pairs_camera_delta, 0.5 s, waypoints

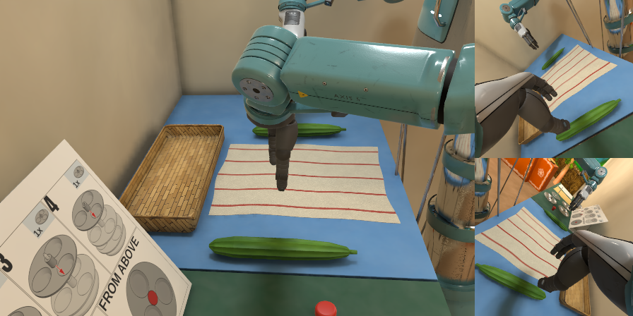R 136 -206 1062, 5 87 49, -23 49 -84, 58, tips 15 10 124, 21 83 126, 4 84 125. L 67 16 686, 5 87 48, -6 49 -87, 58, tips 15 -10 124, 21 -83 126, 4 -84 125. Base. Camera 528, -6 -87 -49

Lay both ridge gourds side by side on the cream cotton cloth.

R: position x=+15 y=-6 z=+21 rotation rx=-0.7 ry=-7.3 rz=-4.5 thumb thumb_x=+0 thumb_y=+0 thumb_z=+0 index index_x=+0 index_y=+0 index_z=+0 middle middle_x=+0 middle_y=+0 middle_z=+0 | L: position x=-4 y=-4 z=+5 rotation rx=+0.2 ry=+3.7 rz=+2.1 grip=+1 thumb thumb_x=+0 thumb_y=+0 thumb_z=+0 index index_x=+0 index_y=+0 index_z=+0 middle middle_x=+0 middle_y=+0 middle_z=+0 | base forward=+0 left=+0 turn_left=+0.0
